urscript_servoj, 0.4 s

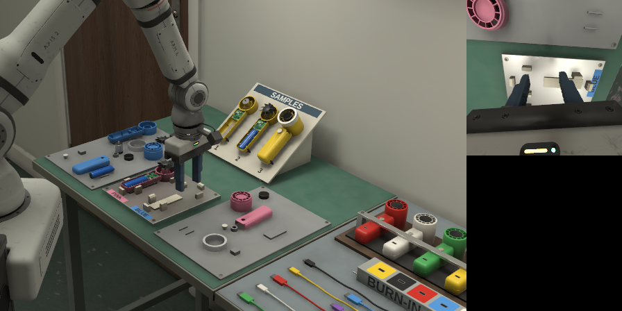R joints 51 41 115 1 24 78, 361 -372 63, 1 0 -100, -77 64 0, 47. Torso joints 550. Base. Camera -1230 -451 942, 89 -1 -45, 0 -100 2
servoj([0.8935, 0.7222, 1.9989, 0.0146, 0.4196, 1.3557])
rq_move(147)
set_torso([0.550])
set_base([0.000, 0.000, 0.0000])

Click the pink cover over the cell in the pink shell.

servoj([1.0001, 0.7640, 1.8970, 0.0065, 0.4796, 1.8780])
